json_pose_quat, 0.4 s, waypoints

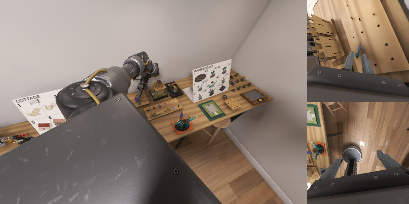R 513 -280 449, 0 0 -100, 0 -100 0, 110. L 369 583 81, -56 -14 -81, 69 47 -56, 24. Base. Head 50 53. Camera 98 57 760, 39 47 -80, 77 -64 0
{"right": {"position": [0.513, -0.280, 0.449], "rotation": [0.000, 1.000, 0.000, 0.000], "gripper": 0.110}, "left": {"position": [0.369, 0.583, 0.081], "rotation": [0.220, -0.470, -0.829, 0.210], "gripper": 0.024}, "base": [0.000, 0.000, 0.000], "head": [0.880, 0.919]}

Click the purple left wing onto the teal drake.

{"left": {"position": [0.351, 0.578, 0.055], "rotation": [0.223, -0.468, -0.827, 0.215]}}
